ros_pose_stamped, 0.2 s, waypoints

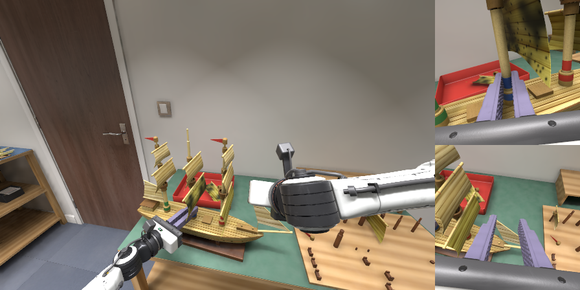R 513 -209 307, 77 -19 -61, -28 -96 -6, 39. L 663 10 132, 74 -67 -9, -67 -74 0, 15. Base. Camera 161 -14 623, 91 -14 -40, -15 -99 0
right_pose: {position: {x: 0.5131, y: -0.2091, z: 0.3072}, orientation: {x: 0.885, y: -0.141, z: 0.442, w: 0.039}}
right_gripper: {position: 0.0388}
left_pose: {position: {x: 0.6625, y: 0.0097, z: 0.1318}, orientation: {x: 0.687, y: -0.266, z: 0.630, w: 0.245}}
left_gripper: {position: 0.0146}
base: {forward: 0.0000, left: 0.0000, turn_left: 0.000}

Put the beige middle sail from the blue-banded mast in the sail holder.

right_pose: {position: {x: 0.5009, y: -0.1637, z: 0.3334}, orientation: {x: 0.892, y: -0.139, z: 0.430, w: 0.023}}
left_pose: {position: {x: 0.6625, y: 0.0099, z: 0.1318}, orientation: {x: 0.688, y: -0.266, z: 0.630, w: 0.245}}
left_gripper: {position: 0.0000}
base: {forward: 0.0001, left: 0.0000, turn_left: 0.000}
